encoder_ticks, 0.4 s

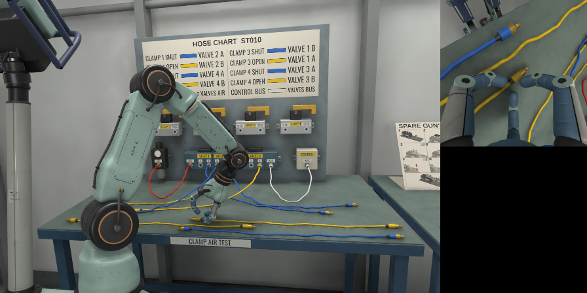R joints 46 13 119 31 68 -96, 269 -167 18, 1 50 -87, 86 43 25, 24, tips 0 -20 132, 17 10 132, -18 10 132. Torso joints 151. Base. Camera -706 -402 463, 97 16 -19, 15 -99 -4
2574,2193,3397,2397,2817,955,24,0,-20,132,17,10,132,-18,10,132,151,0,0,2048

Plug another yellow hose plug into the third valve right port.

2565,2201,3402,2400,2803,949,25,0,-21,133,18,10,132,-18,10,132,151,0,0,2048
